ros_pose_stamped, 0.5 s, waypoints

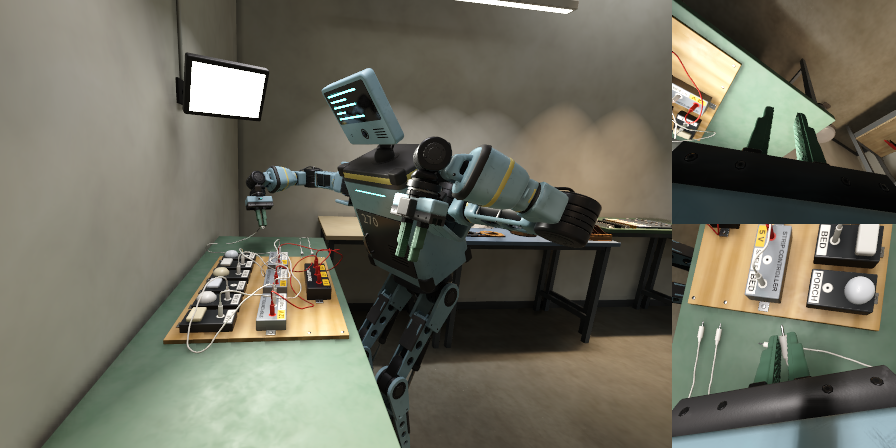R 392 -444 129, 2 54 -84, 100 -4 0, 10. L 368 419 244, 20 1 -98, -3 100 0, 27. Base. Camera 849 909 443, -51 -83 -21, -86 51 5
right_pose: {position: {x: 0.3922, y: -0.4444, z: 0.1290}, orientation: {x: -0.692, y: -0.666, z: -0.203, w: 0.194}}
right_gripper: {position: 0.0099}
left_pose: {position: {x: 0.3675, y: 0.4185, z: 0.2435}, orientation: {x: -0.013, y: 0.995, z: 0.002, w: 0.103}}
left_gripper: {position: 0.0266}
base: {forward: 0.0000, left: 0.0000, turn_left: 0.000}

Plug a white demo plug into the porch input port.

right_pose: {position: {x: 0.3844, y: -0.4574, z: 0.0582}, orientation: {x: -0.779, y: -0.468, z: -0.357, w: 0.215}}
right_gripper: {position: 0.0000}
left_pose: {position: {x: 0.3673, y: 0.4185, z: 0.2436}, orientation: {x: -0.013, y: 0.995, z: 0.002, w: 0.103}}
